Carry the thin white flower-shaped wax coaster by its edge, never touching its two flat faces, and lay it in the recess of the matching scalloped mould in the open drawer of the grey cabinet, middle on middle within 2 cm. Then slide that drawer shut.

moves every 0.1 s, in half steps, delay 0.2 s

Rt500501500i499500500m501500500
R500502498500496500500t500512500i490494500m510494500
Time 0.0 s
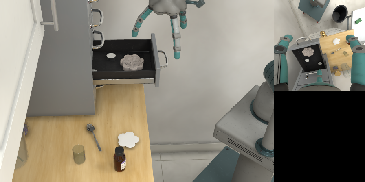C542 R531685521500600500434500425185t500394679i591553679m409553679e636637520

R497508492498492500500
R494516487498484500500t500510499i491495499m509495499
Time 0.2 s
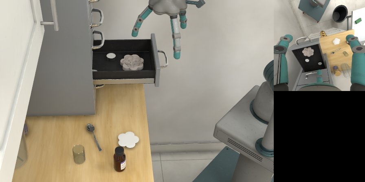C542 R531685521500600500435500424185t500398679i588551679m412551679e636637520

R491524481500474500500t500507499i491495499m509495499
R488530475500468500500t500506500i490494500m510494500
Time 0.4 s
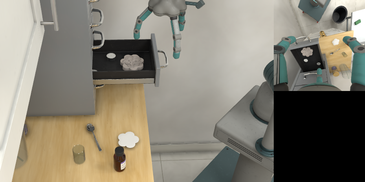C542 R531686520500600499439499421167t500406679i581547679m419547679e636637520

R488534473498466500500t500506500i490494500m510494500
R488536472498466502500t500506500i489494500m511494500
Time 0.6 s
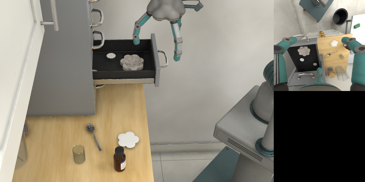C542 R529690517500600499449499414155t500411679i575543679m425543679e635637520

R488536472500464502500t500507500i490494500m510494500
R486534474500464500500t500508500i490494500m510494500
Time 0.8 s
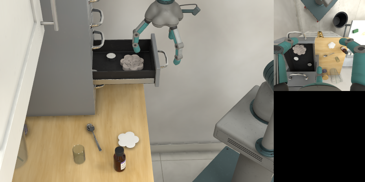C542 R528694514500600499462499408143t500415679i569540679m431540679e634637519

R486536474500464500500t500508500i490494500m510494500
R486536474500464500500t500509500i490494500m510494500
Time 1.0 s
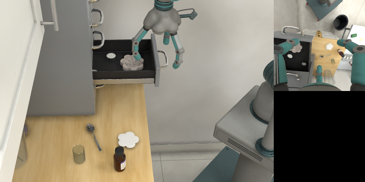C542 R526698511500600499475499403131t500419679i563536679m437536679e633637519

R486536474500466500500t500509500i490494500m510494500
R488536473498466500500t500509500i496498500m504498500
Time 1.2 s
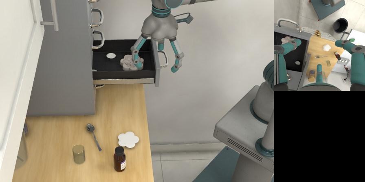C542 R525702508500600499489499401118t500425679i557533679m443533679e631638518

R488536473498464500500t500509500i496498500m504498500
R486536476500464500500t500511500
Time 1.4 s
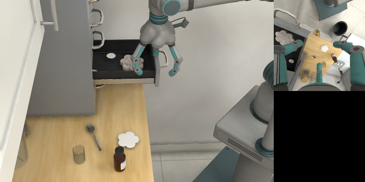C542 R523706505501600499503499400107t500430679i552530679m448530679e629638517

R486536476500464502500t500503500i494496499m506496499
R486536476500464502500t500512498i482489496m518489496
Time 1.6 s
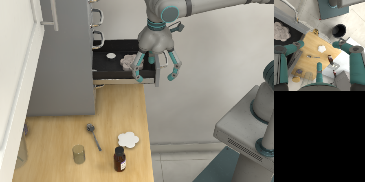C542 R522710502501600499517499402101t500436679i551529679m449529679e627639516

R486536476498466500500t500504499i495497499m505497499
R486538476498466500500t500503500i505503501m495503501
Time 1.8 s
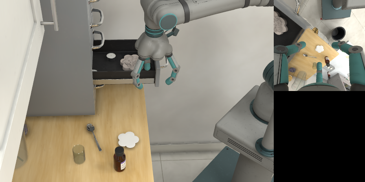C542 R520715499500600499531499405090t500440678i545526678m455526678e626639515

R484538476500464502500
R486538476500464500500
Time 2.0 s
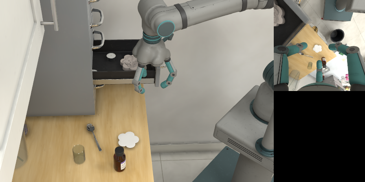C542 R519719496501600499544498410084t500444678i543525678m457525678e623640514

R487536478500464500500
R485538478500464500500
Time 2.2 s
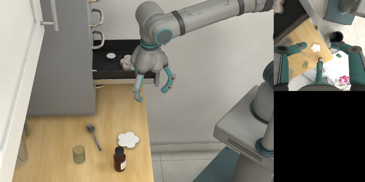C542 R517723494501600499556499417094t500443678i549528679m451528679e621641513

R485538478498466500500
R487540480498466500500
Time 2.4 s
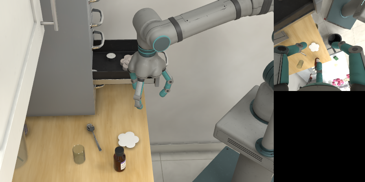C542 R515727491501600500567499426095t500443678i550528679m450528679e618642512

R485538480500464502500
R485540480500464502500
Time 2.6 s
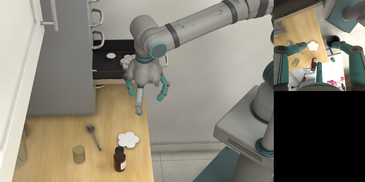C542 R514732489502600499577498436095t500443678i550528679m450528679e616643510

R485540482498464500500
R485540482498464500500
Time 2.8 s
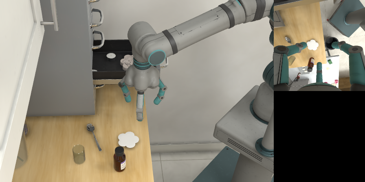C542 R512737487501600500585499448095t500443678i550528679m450529679e613644509

R483540484500466502500
R484540486500466502500
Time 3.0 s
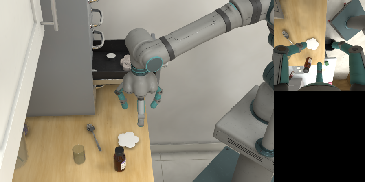C542 R510741485502600499592498460095t500443678i550529679m450529679e611646508

R484542486500464500500
R486542488500464500500
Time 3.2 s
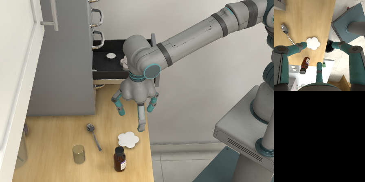C542 R508746483501600500596499473095t500443678i550529679m450529679e608647506

R484542490498466500500
R485538492498470500500
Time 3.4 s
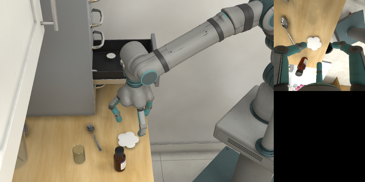C542 R507751482502600500599498487095t500443678i550529679m450529679e605649505

R485536494500476500500
R487530496500484502500
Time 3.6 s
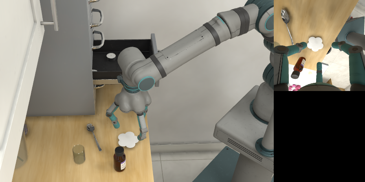C542 R505755481502600500600498499095t500443678i550529679m450529679e602651504

R492526499
R494516501
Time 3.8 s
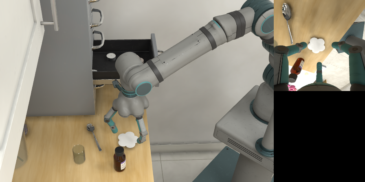C542 R503759480502600500600498506095t500443678i550529679m450529679e600652503

hold
hold
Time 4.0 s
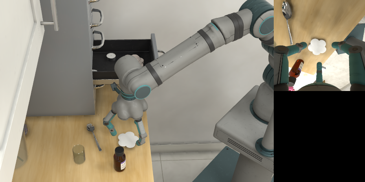C542 R502761480502600500600498507095t500443678i550529679m450529679e599653502

hold
hold
R500510498t500504500i496498500m504498500
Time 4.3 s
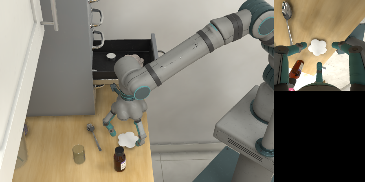C542 R502761480501600500600499507095t500443678i550529679m450529679e599653502

R499522496
R499528496t500504500i496498500m504498500
